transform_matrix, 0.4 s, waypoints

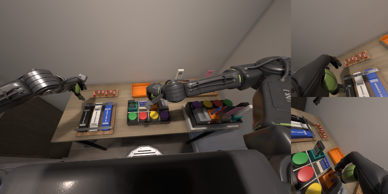R 397 -57 154, 8 0 -100, 87 49 7, 0, tips 15 39 125, 24 53 126, 7 54 126, -10 40 61, -21 38 56. L 422 312 202, 0 0 -100, -97 -25 0, 57, tips 15 -10 124, 24 -83 126, 7 -83 125, -10 -41 66, -22 -39 60. Base. Head -3 56. Camera 94 -3 621, 56 -3 -83, -6 -100 0
right matrix: -0.492 0.867 0.080 0.397 0.869 0.494 -0.003 -0.057 -0.042 0.068 -0.997 0.154; gripper: 0.000; thumb: 0.015 0.039 0.125; index: 0.024 0.053 0.126; middle: 0.007 0.054 0.126; ring: -0.010 0.040 0.061; little: -0.021 0.038 0.056
left matrix: 0.252 -0.968 -0.002 0.422 -0.968 -0.252 0.004 0.312 -0.004 0.001 -1.000 0.202; gripper: 0.057; thumb: 0.015 -0.010 0.124; index: 0.024 -0.083 0.126; middle: 0.007 -0.083 0.125; ring: -0.010 -0.041 0.066; little: -0.022 -0.039 0.060
base: 0.000 0.000 0.000
head: -0.060 0.973

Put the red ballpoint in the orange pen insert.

right matrix: -0.492 0.867 0.079 0.397 0.869 0.494 -0.003 -0.057 -0.041 0.067 -0.997 0.154; gripper: 0.004; thumb: 0.016 0.036 0.124; index: 0.024 0.055 0.126; middle: 0.008 0.056 0.126; little: -0.021 0.037 0.057
left matrix: 0.252 -0.968 -0.002 0.423 -0.968 -0.252 0.005 0.313 -0.005 0.001 -1.000 0.201; thumb: 0.015 -0.011 0.124; little: -0.021 -0.039 0.060
head: -0.060 0.971
